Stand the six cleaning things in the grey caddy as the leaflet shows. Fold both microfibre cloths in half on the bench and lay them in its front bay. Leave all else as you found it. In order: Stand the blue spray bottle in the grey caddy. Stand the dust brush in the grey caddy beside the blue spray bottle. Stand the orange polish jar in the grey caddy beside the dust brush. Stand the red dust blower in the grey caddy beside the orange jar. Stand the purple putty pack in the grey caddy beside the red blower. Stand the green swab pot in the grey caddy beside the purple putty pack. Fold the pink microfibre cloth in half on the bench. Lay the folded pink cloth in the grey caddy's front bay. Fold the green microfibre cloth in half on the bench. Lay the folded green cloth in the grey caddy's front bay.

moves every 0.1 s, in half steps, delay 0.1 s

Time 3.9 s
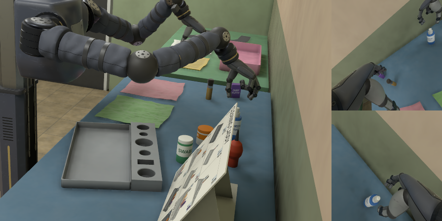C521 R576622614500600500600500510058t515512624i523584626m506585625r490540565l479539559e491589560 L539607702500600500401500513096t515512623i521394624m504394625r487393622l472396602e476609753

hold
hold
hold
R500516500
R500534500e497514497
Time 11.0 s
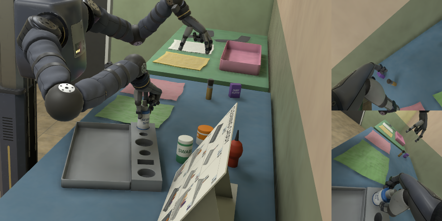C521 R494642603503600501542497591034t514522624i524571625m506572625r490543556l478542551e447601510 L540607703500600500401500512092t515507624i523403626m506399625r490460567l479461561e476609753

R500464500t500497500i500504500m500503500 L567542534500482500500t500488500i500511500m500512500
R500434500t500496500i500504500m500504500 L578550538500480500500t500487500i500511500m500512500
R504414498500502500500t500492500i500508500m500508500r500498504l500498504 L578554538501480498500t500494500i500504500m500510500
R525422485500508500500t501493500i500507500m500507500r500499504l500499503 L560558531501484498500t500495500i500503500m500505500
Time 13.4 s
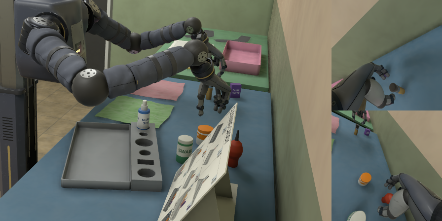C521 R546622572500600500579500561055t515511624i524582625m506582625r490540566l479540559e462593518 L563636714500600500400500492049t515485624i524421625m506421625r490460566l479461559e474618750

L500562500
L500558500t500496500i500504500m500504500
L501542498t500488500i500512500m500512500
L498528499
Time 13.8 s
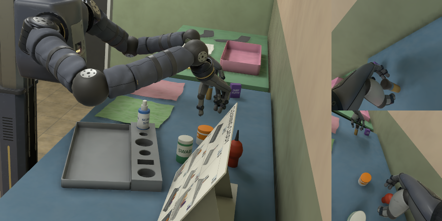C521 R546622572500600500579500561055t515511624i524582625m506582625r490540566l479540559e462593518 L563648714500600500400500492045t515483624i524423625m506423625r490460566l479461559e470622749

L500512500t500490500i500512500m500512500
L500504500t500493500i500505500m500505500
Lt500498500i500504500m500504500
Lt500502500i500501500m500501500
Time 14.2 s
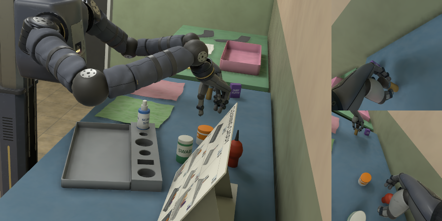C521 R546622572500600500579500561055t515511624i524582625m506582625r490540566l479540559e462593518 L563651714500600500400500492021t515472624i524436625m506435625r490460566l479461559e470624749

Lt500498499i499503499m500503499r500499499l500500499
Lt501492498i499504499m500504499r500500497l500500497
L500496500t501490498i499504499m500504498
L500484500t501490498i499505499m500505498r500500497l501500497
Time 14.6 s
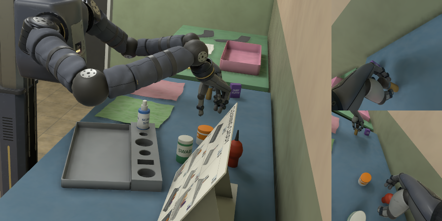C521 R546622572500600500579500561055t515511624i524582625m506582625r490540566l479540559e462593518 L563651714500600500400500492020t515472624i523437625m506437625r490460564l479461558e469624749

L498466496i499506499r500500497l501500498
L492442481m500506498r500500497l500500498
L483428460502502501500r500500497l500500498
L474438434502506501500t500490497r500500497l500500498
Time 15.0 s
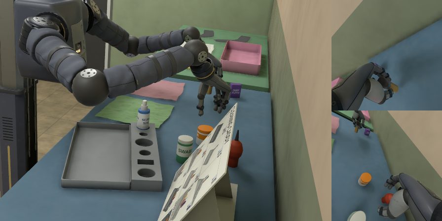C521 R546622573500600500579500561055t515511624i524582625m506582625r490540566l479540559e462593518 L562642711501600500400501492019t515471624i523438626m506438625r491460560l479461555e471622749

L466460415500508500500
L462480404499510502500r500499498l500499498
L462490401499510502500e526510465
L460494400500510500500
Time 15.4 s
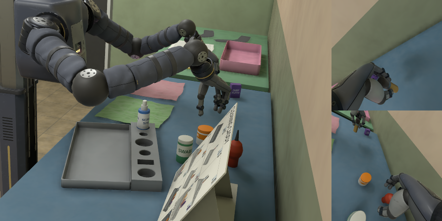C521 R546622572500600500579500561055t515511624i524582625m506582625r490540566l479540559e462593518 L554634693500600500400500498019t515471624i523438626m506438625r491460558l479460552e477622743

L460494400500508500500m500505498r499499499l500499499
L460494400499508502500
L463494400500510500500
L462494401500510500500i500505498r500498499l500499499
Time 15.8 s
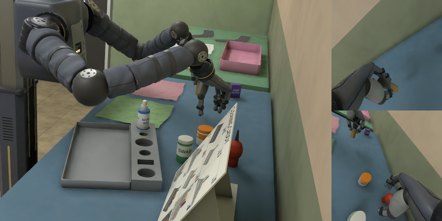C521 R546622572500600500579500561055t515511624i524582625m506582625r490540566l479540559e462593518 L546633671500600500400500505019t515471624i523438626m506438625r490459557l478459551e484625733

L460494400499510502500
L460492400499510502500
L460494400500510500500
L462494401500508500500
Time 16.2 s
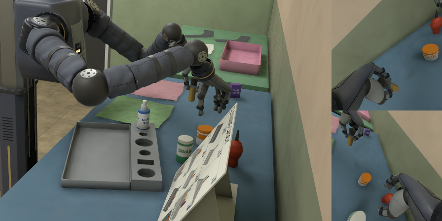C521 R546622572500600500579500561055t515511624i524582625m506582625r490540566l479540559e462593518 L538631650500600500401500512019t515471624i524439625m507438625r490457556l478458550e490627718

L462494401500508500500
L460494400500510500500e520488426
L457494400500510500500e527468439
L455492404500512500500e535450448
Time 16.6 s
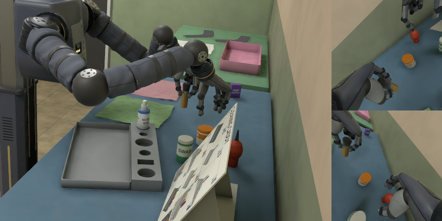C521 R546622572500600500579500561055t515511624i524582625m506582625r490540566l479540559e462593518 L529630628500600500402500519019t515471624i524439625m507438625r490457556l478458550e494627701

L454490405499514502500e536440452
L448488409497516500500e532434451
L442486413497518500500e529428452
L432484421499524502500e524428455
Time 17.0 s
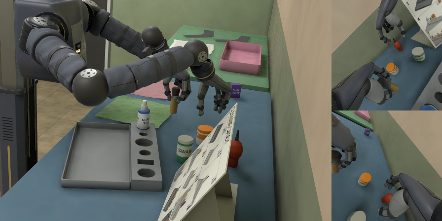C521 R546622572500600500579500561055t515511624i524582625m506582625r490540566l479540559e462593518 L519628607500600500404500529019t515471624i524439625m507438625r490457556l478458550e502614690

L426482432500530500500e520424460
L425490444500532500500e515430469
L427506456499532502500e504462473
L444532470499524502500e496504483
